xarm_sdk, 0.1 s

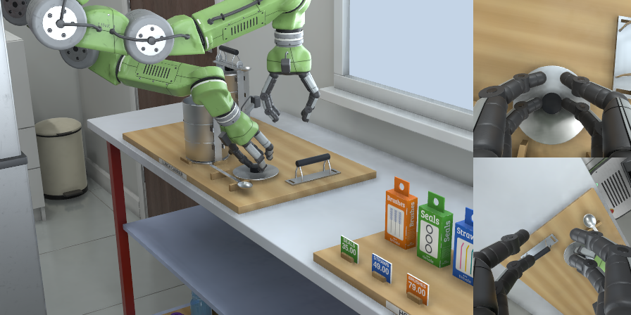R 473 -262 208, 0 1 -100, -81 59 1, 48, tips 19 -34 147, 18 29 147, -18 30 147, -18 -31 147. L 492 -96 50, 55 9 -83, 17 -99 0, 15, tips 19 16 145, 18 -15 145, -18 -20 146, -18 20 146. Base. Camera -409 -1628 678, 45 83 -33, 87 -49 -4
right.set_servo_cartesian([473.4, -262.5, 207.8, 179.7, 0.4, -126.4])
right.set_gripper_position(322)
right.move_thumb(18.5, -34.4, 146.6)
right.move_index(18.4, 29.3, 146.7)
right.move_middle(-18.4, 29.6, 146.8)
right.move_ring(-18.4, -31.0, 147.0)
left.set_servo_cartesian([492.1, -96.4, 50.1, -179.9, -33.9, 9.5])
left.set_gripper_position(103)
left.move_thumb(18.7, 16.5, 144.8)
left.move_index(18.4, -14.8, 144.6)
left.move_middle(-18.4, -19.7, 145.9)
left.move_ring(-18.4, 19.9, 146.0)
base.move(0.0, 0.0, 0.0)

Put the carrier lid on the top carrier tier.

right.set_servo_cartesian([473.4, -262.6, 207.7, 179.7, 0.4, -126.4])
right.set_gripper_position(291)
right.move_thumb(18.5, -31.5, 146.1)
right.move_index(18.4, 28.7, 146.8)
right.move_middle(-18.4, 29.0, 146.9)
right.move_ring(-18.4, -29.4, 147.0)
left.set_servo_cartesian([491.9, -96.4, 50.1, -179.9, -33.9, 9.5])
left.set_gripper_position(0)
left.move_thumb(18.7, 0.5, 137.7)
left.move_index(18.4, 6.3, 133.8)
left.move_middle(-18.4, 7.4, 133.4)
left.move_ring(-18.4, -7.7, 133.5)
base.move(-0.1, 0.0, 0.0)
